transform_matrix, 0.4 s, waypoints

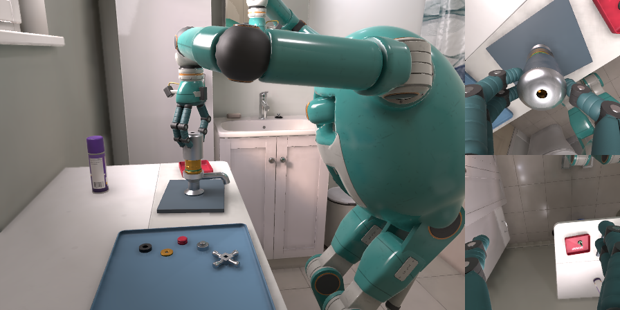R 275 -343 329, 0 0 -100, 0 100 0, 126, tips 0 -75 146, 12 74 147, -12 74 147. L 489 23 158, 0 -1 -100, -61 -79 0, 44, tips 0 31 145, 12 -31 147, -12 -29 146. Base. Camera 469 931 374, -8 -96 -28, -100 9 0
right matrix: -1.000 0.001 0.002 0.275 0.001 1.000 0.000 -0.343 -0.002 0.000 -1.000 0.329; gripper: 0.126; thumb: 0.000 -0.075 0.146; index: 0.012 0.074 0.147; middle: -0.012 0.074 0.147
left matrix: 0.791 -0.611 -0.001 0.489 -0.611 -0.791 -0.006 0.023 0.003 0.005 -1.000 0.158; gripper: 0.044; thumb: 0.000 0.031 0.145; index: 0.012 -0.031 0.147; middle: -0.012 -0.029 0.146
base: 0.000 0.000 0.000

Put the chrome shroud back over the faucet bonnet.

right matrix: -1.000 0.001 0.001 0.275 0.001 1.000 0.000 -0.343 -0.001 0.000 -1.000 0.329
left matrix: 0.792 -0.610 -0.001 0.489 -0.610 -0.792 -0.006 0.023 0.003 0.005 -1.000 0.149; gripper: 0.030; thumb: 0.000 0.014 0.141; index: 0.012 -0.016 0.143; middle: -0.012 -0.015 0.143
